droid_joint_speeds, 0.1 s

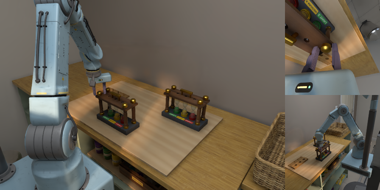R joints -41 24 -6 117 -8 45 -40, 407 256 166, 0 0 -100, -88 48 0, 36. Torso joints 570. Base. Camera -135 -514 614, 67 59 -45, 65 -76 -1

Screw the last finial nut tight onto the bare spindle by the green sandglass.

[0.53, -0.04, 0.59, 0.06, -0.41, 0.00, -1.88, 0.50, 0.000, 0.000, 0.000, 0.00]
